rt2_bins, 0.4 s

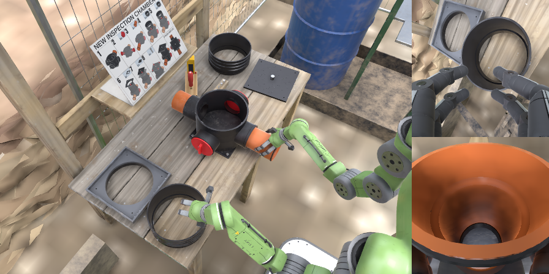R 537 -359 103, 51 2 -86, -3 100 0, 106, tips 17 -63 148, 18 59 147, -18 57 147, -18 -58 147. L 592 196 320, 56 -8 -82, -78 -39 -49, 33, tips 18 24 146, 18 -25 147, -18 -24 146, -18 24 147. Base. Camera 303 534 1474, 30 -46 -83, -84 -55 0

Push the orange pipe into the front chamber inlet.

0 124 128 128 128 128 128 72 128 128 128 128 128 128 128 128 128 128 128 128 128 128 128 128 128 128 189 128 128 128 128 128 128 128 128 128 128 128 128 128 128 128
